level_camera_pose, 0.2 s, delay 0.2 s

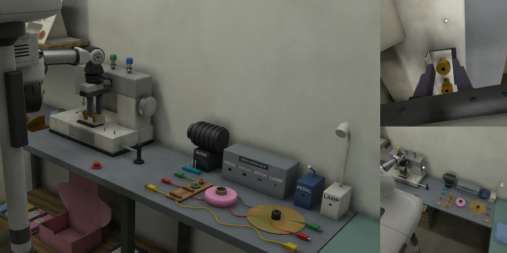R -341 578 1787, 0 100 1, -55 1 -84, 33. Base. Camera 708, 2 33 94, 100 -5 0
R415645697500600501445501416033 B500500500

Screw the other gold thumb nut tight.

R415645697500600500473500404018
